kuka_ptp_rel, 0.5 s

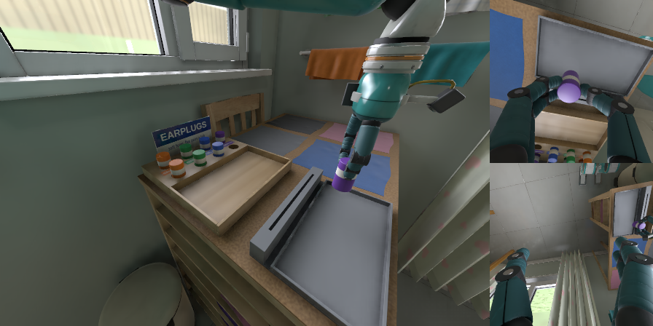R joints 118 74 -70 88 -64 114 137, 428 -270 465, 0 0 -100, 0 100 0, 126, tips 0 -75 146, 12 74 147, -12 74 147. L joints 87 46 -77 94 -92 82 -97, 478 110 121, 0 0 -100, -95 -30 0, 26, tips 0 21 145, 12 -22 146, -12 -23 147. Torso joints 480. Base. Head 46 31. Camera 171 64 278, 59 61 -52, 72 -70 0

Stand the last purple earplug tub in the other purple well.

R: PTP_REL {A1 -0.23, A2 -0.08, A3 -0.10, A4 -0.06, A5 -0.04, A6 -0.12, A7 -0.10}
L: PTP_REL {A1 -3.26, A2 11.79, A3 -0.39, A4 2.50, A5 1.56, A6 -2.19, A7 -11.61}
L: GRIP(11.1)
